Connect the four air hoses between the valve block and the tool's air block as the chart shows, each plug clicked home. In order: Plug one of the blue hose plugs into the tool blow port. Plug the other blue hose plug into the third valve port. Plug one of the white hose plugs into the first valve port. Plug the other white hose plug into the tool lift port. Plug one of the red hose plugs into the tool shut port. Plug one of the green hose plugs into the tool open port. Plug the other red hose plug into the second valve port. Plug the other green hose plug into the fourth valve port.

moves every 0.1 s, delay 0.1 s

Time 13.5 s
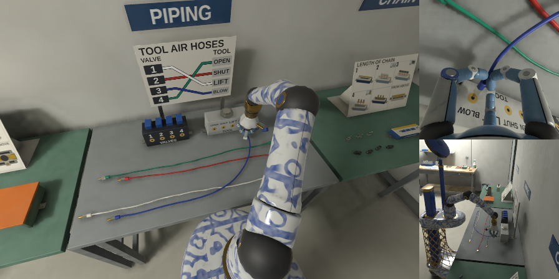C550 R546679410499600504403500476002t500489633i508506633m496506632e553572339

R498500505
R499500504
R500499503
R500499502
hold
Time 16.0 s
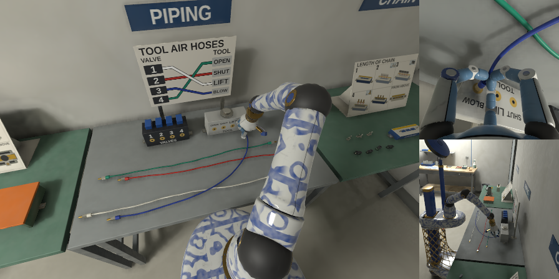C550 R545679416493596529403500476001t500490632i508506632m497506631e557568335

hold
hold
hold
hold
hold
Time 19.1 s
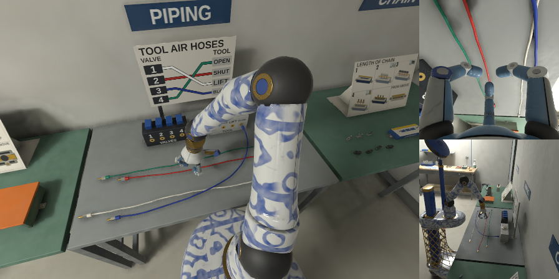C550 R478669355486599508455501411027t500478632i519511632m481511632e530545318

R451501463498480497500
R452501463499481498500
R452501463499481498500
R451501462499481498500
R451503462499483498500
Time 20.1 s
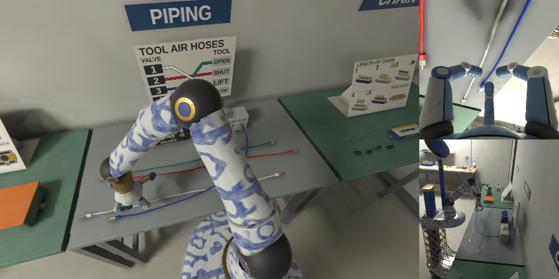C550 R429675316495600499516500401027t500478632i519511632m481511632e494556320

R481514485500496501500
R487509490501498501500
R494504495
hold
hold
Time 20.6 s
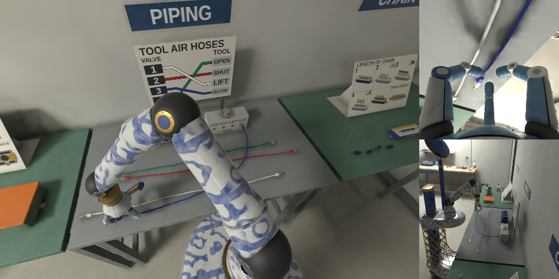C550 R421680310495600499522500402027t500478632i519511632m481511632e484562319

hold
R498502499500499500500
R495505498
R492509497499499500500
R492511496499499500500
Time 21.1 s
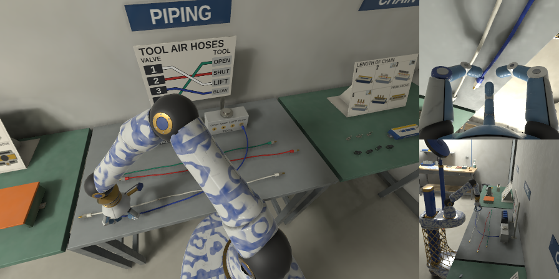C550 R420682309495600499523500403027t500478632i519511632m481511632e483563319

R494512498500499500500
R497511499
R500508500
R500505500
hold
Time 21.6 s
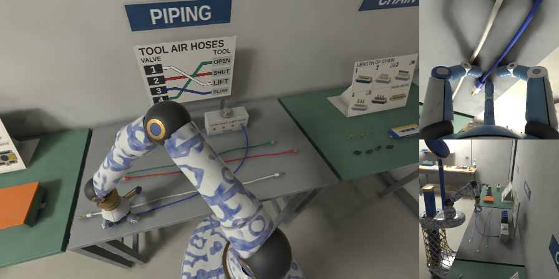C550 R418687309495600498524500403027t500478632i519511632m481511632e479568320

R500501500
hold
hold
hold
hold
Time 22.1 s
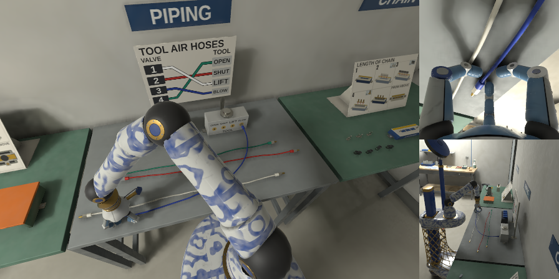C550 R418688309495600499524500403027t500478632i519511632m481511632e479568320

hold
hold
Rt500502500i498499500m501499500
R500500500t500504500i496498500m504497500
Rt500504500i496497500
Rt500504500i496497500m504498500
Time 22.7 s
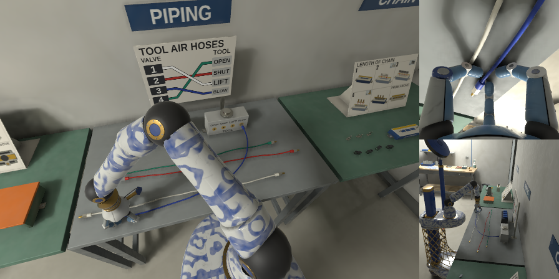C550 R418688309495600499524500403024t500480632i517510632m483510632e479568320

Rt500504500i496497500m504498500
Rt500504500i496498500m504498500
Rt500504500i496498500m504498500
Rt500504500i496498500m504497500
Rt500505500i495497500m504497500
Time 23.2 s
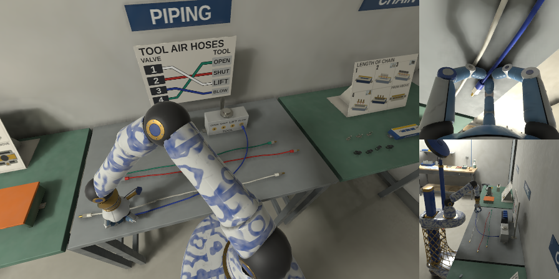C550 R418688309495600499524500403012t500486633i512507633m489507633e479568320

Rt500505500m504497500
R500501500t500500499i499499499m505497499
Rm506496498
Rt500505497i494497496m505497496
Rt500512493i486492490m511493490
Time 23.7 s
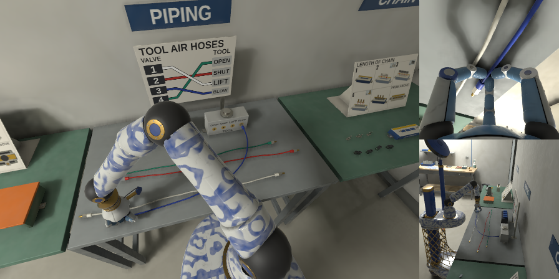C550 R418688309495600499524500403008t500486634i511506633m492505634e479568320

Rt500518488i480488483m518489482
Rt500518486i480487480m520488479
Rm519488480
Rt500517487i480487481
hold
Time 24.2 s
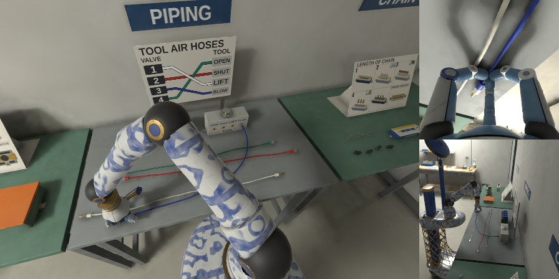C550 R418688309495600499524500403003t500489633i508506632m494505632e479568320

hold
hold
hold
R501494501
R503486505
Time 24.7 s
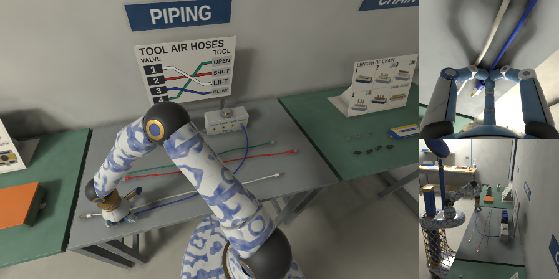C550 R418688309495600499524500403003t500489633i508506632m494505632e479568320

R507479512500504500500
R513476521500510500500
R520480533500518500500
R525488542499524500500
R527494545499527499500
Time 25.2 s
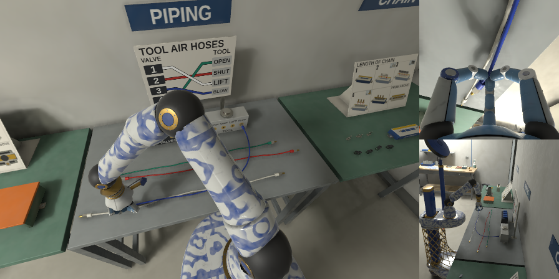C550 R423678318495600500510500400003t500489633i508506632m494505632e487561321

R526498543500528499500
R524499540500528499500
R523500538500528499500
R522500538500528499500
R522500537501528500500
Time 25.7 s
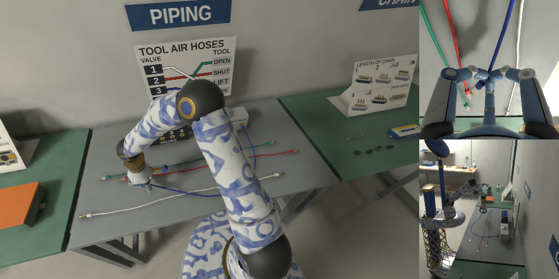C550 R436677340496600501459499409003t500489633i508506632m494505632e497558324

R523500538501528500500
R523499539500528500500
R523500541500528500500
R524500542500527499500
R523501542500524499500
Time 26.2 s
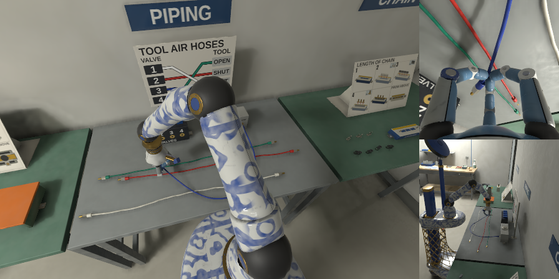C550 R448677361497600503419499441002t500489633i508505632m494505632e502559328

R520501540501520500500
R514502536501515500500
R507503530501510500500
R502504522
R499503515
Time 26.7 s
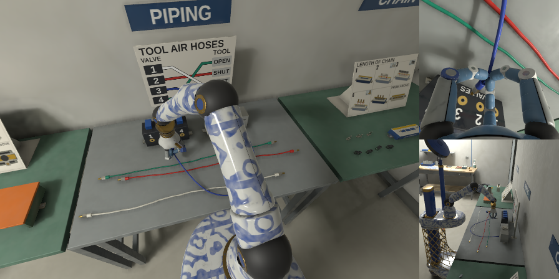C550 R457678381499600503404500471002t500490633i508505632m494505632e504565334

R498502507500500500500
hold
hold
R501499500501500500500
hold
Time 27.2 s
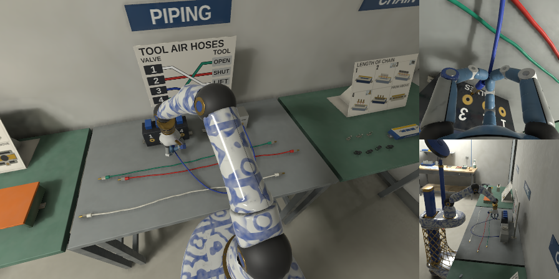C550 R456679384499600503404500472002t500490633i508505632m494505632e504568336

hold
R499498503
R498497506
R498498507
R498499507
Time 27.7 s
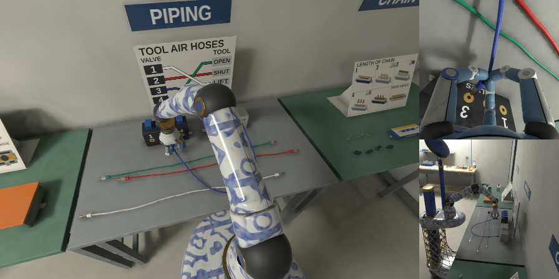C550 R456678386499600504404500472002t500490633i508505632m494505632e504569336

R498499506
R499499505
R500500503
R500500503
hold
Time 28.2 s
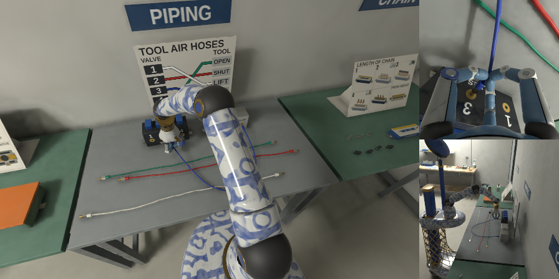C550 R455678389499600504404500472002t500490633i508505632m494505632e503571337

hold
hold
R500501502506499502500
R500502503512498503500
R501502504515497503500
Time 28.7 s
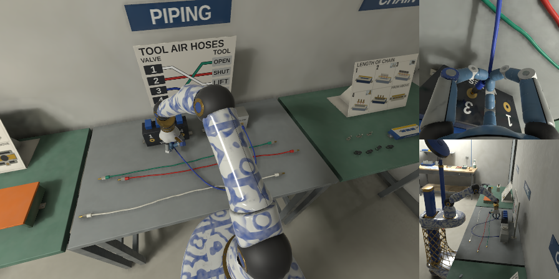C550 R455679390497600509404500472002t500490633i508505632m495505632e503570337

R499502506515497504500
R498502508514498504500
R498501510512499503500
R498500510507500501500
R497499511
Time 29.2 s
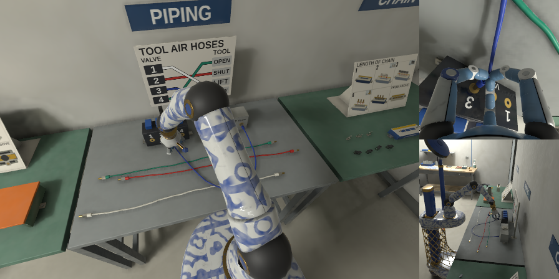C550 R455680393491594532405502469002t500490632i508505632m495505632e499563331

R497500512
R497500512
hold
hold
R500499503
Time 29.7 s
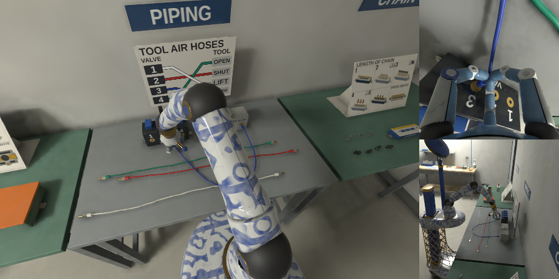C550 R454680395492594533405503469002t500490632i508505631m495505632e498564331

R501500498
R501500496
R501500496500500500500
hold
hold
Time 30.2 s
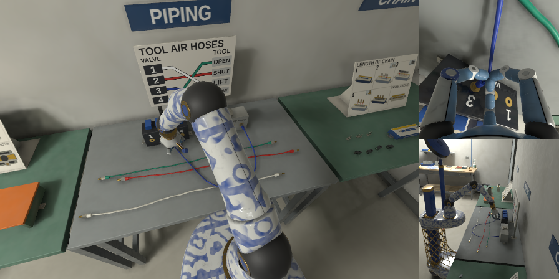C550 R455680393491594534405502469002t500490632i507505631m495505632e497562329

hold
Rt500514489i483489484m516489483
R500500500t500504495i493495493m505495492
Rt500493499i506503499m492502499
Rt500489501i511506502m487505501
R500500497t500489501i512507503m485506502
R501500495t500494501m491505502
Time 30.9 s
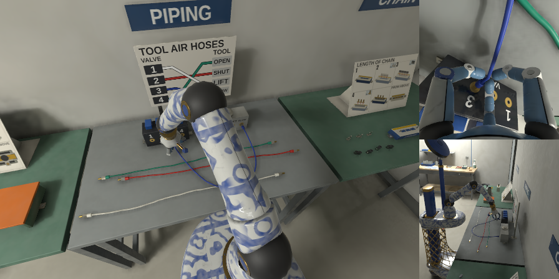C550 R455680393492594533405503469018t500481632i514508631m486508631e498563329

R502498493t500499500i503501500m497502500
R503495491
R503489491m501499500
R500482491500499500500i499500500
R493477482499496500500
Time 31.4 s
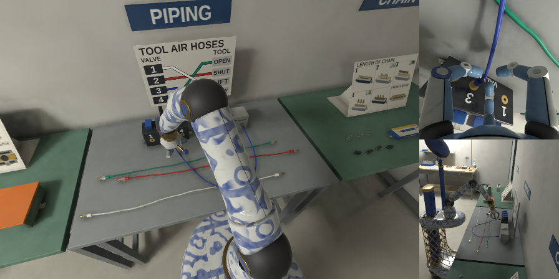C550 R456677389492594533405503469027t500478632i519511632m481511632e498559326

R485476472498492499500
R474483463497487499500
R466493458496482498500
R463499456495478498500
R463501456494475497500
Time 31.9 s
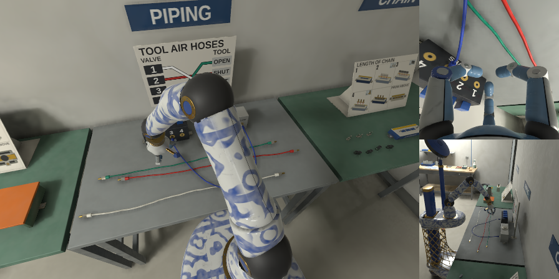C550 R444668371487595527415503448027t500479632i518511632m482510632e499552319

R463502457495474497500
R464502459495474497500
R465502459495474496500
R465502460496474496500
R465502460497474495500
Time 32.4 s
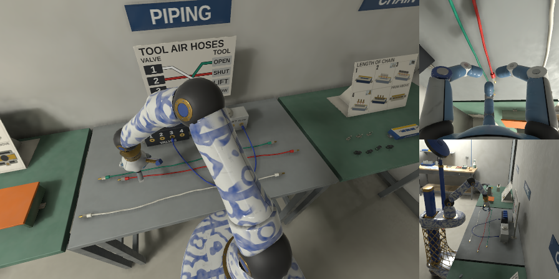C550 R425669348484598511448501415027t500479632i518511632m482510632e495555320

R464502459497473495500
R464503458497474495500
R463506458498475495500
R464510458499478496500
R467514462500481497500
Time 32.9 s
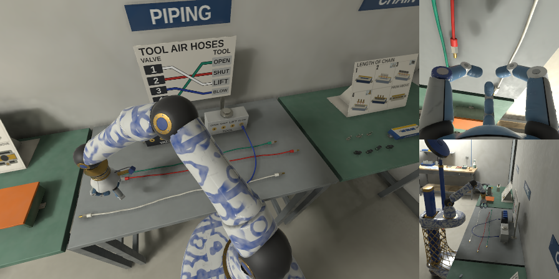C550 R406672326491600501493500400027t500479632i518511632m482510632e483565321

R474516469500486498500
R480517476500490498500
R486513483500494499500
R491509489500497500500
R496505495
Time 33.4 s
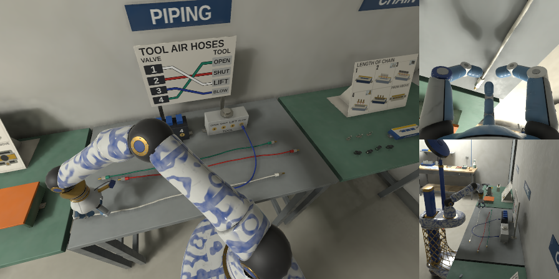C550 R394679312496600499514499401027t500479632i518511632m482510632e469577316

hold
hold
hold
hold
R497502499
R494504498
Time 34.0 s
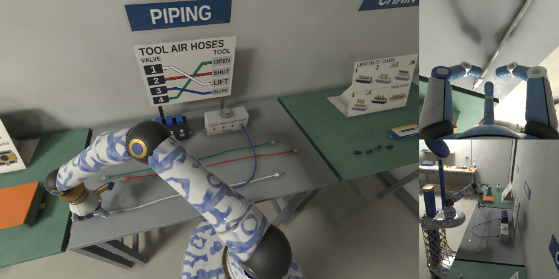C550 R393680311495600499514500401027t500479632i518511632m482510632e468578316

R492508497500499500500
R491511497
R493512497
R497511499501500501500
R500508499
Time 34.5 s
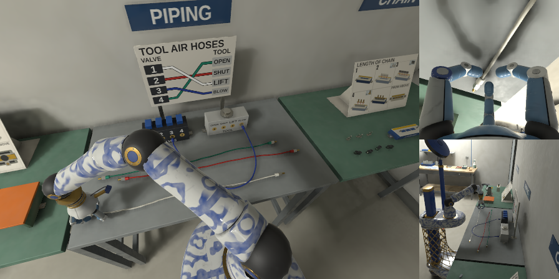C550 R389685310495600499515499401027t500479632i518511632m482510632e464583314

R500506500
R500503500
hold
hold
hold
R500500500t500502500i498499500m502499500
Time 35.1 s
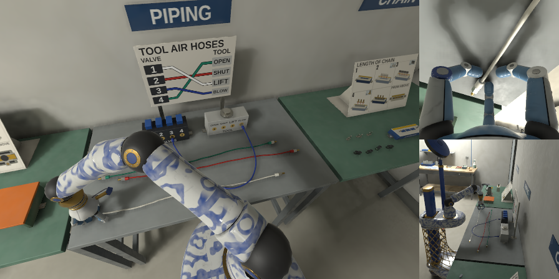C550 R389688310494600500515500401027t500479632i518511632m482510632e464584314

R500501500t500505500i496497500m504498500
Rm504498500
Rt500504500i496497500m504498500
Rt500504500i496498500m504498500
Rt500504500i496498500m504498500
Rt500504500i496498500m504497500
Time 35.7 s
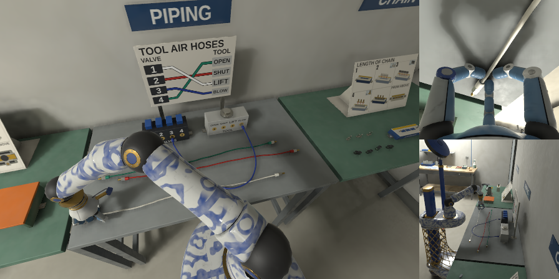C550 R389688310495600500515500401015t500485633i513507632m487508633e464584314

Rt500504500i496498500m504497500
Rt500505500i496497500m504497500
Rt500503500i495497500m505497500
Rt500500499m506496499
Rt500505496i494496496m506496495
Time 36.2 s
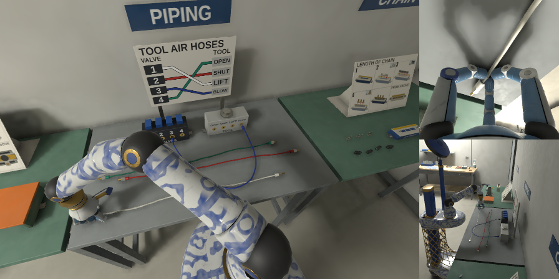C550 R389688310494600500515500401008t500488634i510506634m490506634e463584314

Rt500513491i487492488m514491487
Rt500519487i481488481m519488480
Rt500519486i479488479m519487479
Ri480487480m519487480
hold
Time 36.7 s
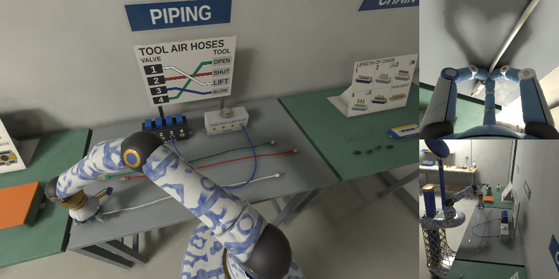C550 R389688310495600500515500401003t500489633i508506632m494506632e464584314

Rm518487481
hold
hold
hold
R502493502
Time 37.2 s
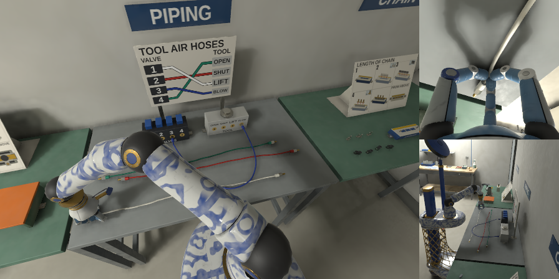C550 R389688310495600500515500401002t500490633i508506632m497506631e464584314

R504486504
R508479510500504500500
R513476518500509500500
R522480529499517500500
R529487538499523500500
